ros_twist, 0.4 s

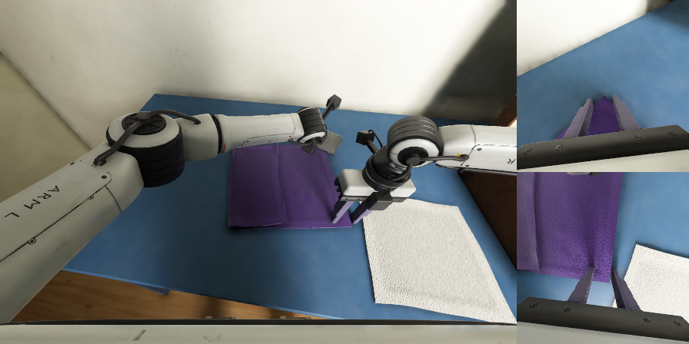R 367 -218 14, 0 5 -100, 0 -100 -5, 42. L 623 -204 20, 55 -38 -74, -58 -81 -1, 46. Base. Head 0 52. Camera 144 1 478, 62 0 -78, 0 -100 0

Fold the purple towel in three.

right_twist: {linear: {x: 0.000, y: 0.006, z: -0.002}, angular: {x: -0.01, y: 0.01, z: 0.00}}
right_gripper: {position: 0.022}
left_twist: {linear: {x: -0.001, y: -0.001, z: 0.000}, angular: {x: -0.01, y: 0.00, z: 0.00}}
left_gripper: {position: 0.036}
cmd_vel: {linear: {x: 0.000, y: 0.000}, angular: {z: 0.000}}
head: {pan: 0.00, tilt: 0.00}
